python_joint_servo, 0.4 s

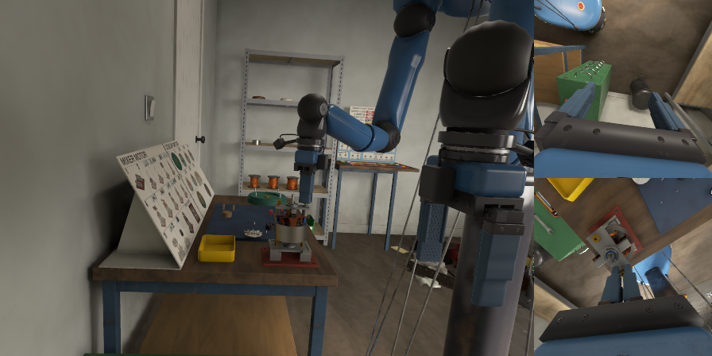R joints -34 10 98 0 -108 -121, 419 16 165, 0 0 -100, -42 -91 0, 9. L joints 48 9 106 0 -115 -48, 346 510 201, 0 0 -100, 0 100 0, 94. Torso joints 833. Base. Camera 589 848 350, -8 -98 -16, -100 7 6
right.servo_j([-0.600, 0.169, 1.715, 0.001, -1.885, -2.105])
right.gripper.move(0.009)
left.servo_j([0.837, 0.155, 1.849, -0.001, -2.003, -0.838])
left.gripper.move(0.094)
torso.move(0.833)
base.move(0.000, 0.000, 0.000)

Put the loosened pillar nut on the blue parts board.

right.servo_j([-0.598, 0.173, 1.733, 0.001, -1.907, -2.096])
right.gripper.move(0.000)
